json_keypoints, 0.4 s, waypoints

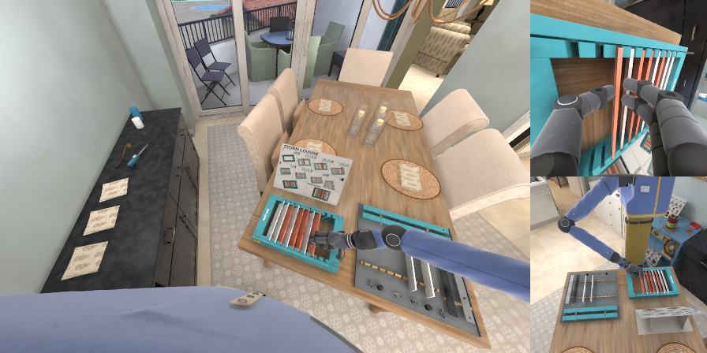R 535 -96 66, 1 64 -77, 1 77 64, 10, tips 0 -16 176, 15 16 178, -15 16 178. Base. Camera 129 21 975, 61 23 -76, 35 -94 0
{"arm": {"points": [533.2, -171.9, 158.7, 534.7, -107.2, 56.5, 535.0, -83.9, 75.8], "thumb": [0.0, -16.4, 175.9], "index": [15.2, 16.3, 177.6], "middle": [-15.2, 16.2, 177.9]}, "base": [0.0, 0.0, 0.000]}

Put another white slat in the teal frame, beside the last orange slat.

{"arm": {"points": [528.6, -163.0, 187.5, 529.0, -106.2, 80.6, 529.2, -80.0, 99.3], "thumb": [0.0, -18.1, 176.0], "index": [15.2, 15.9, 177.6], "middle": [-15.2, 16.2, 177.3]}, "base": [0.0, -0.1, 0.000]}
